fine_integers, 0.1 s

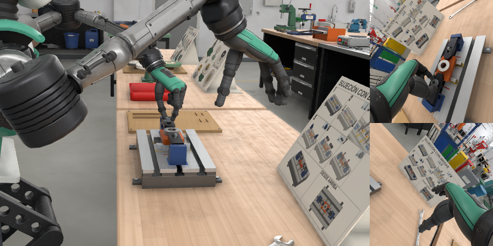R 467 -401 258, 0 1 -100, 100 0 0, 96, tips 15 -12 123, 21 106 124, 4 106 125, -13 107 122, -28 104 102. L 487 42 108, 1 0 -100, -58 81 -1, 5, tips 16 -33 124, 16 -60 125, 6 -45 62, -10 -43 56, -22 -42 51. Base. Camera 32 -1099 437, 39 88 -27, 92 -39 4
46741,-40091,25771,-22126,-22201,-53,9600,1496,-1205,12306,2111,10565,12424,395,10633,12532,-1254,10669,12162,-2814,10436,10223,48717,4249,10841,-9537,29824,-95,478,1596,-3282,12363,1602,-5996,12543,629,-4525,6249,-994,-4260,5601,-2186,-4210,5114,0,0,0

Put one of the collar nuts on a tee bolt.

46733,-40044,25804,-22127,-22206,-47,9600,1492,-1200,12307,2113,10562,12425,393,10631,12533,-1256,10666,12164,-2816,10434,10224,48890,4493,10804,-3673,31112,-122,0,1560,-4456,11975,1781,-4802,12143,624,-4529,6245,-1044,-4212,5648,-2149,-4215,5128,2,2,1
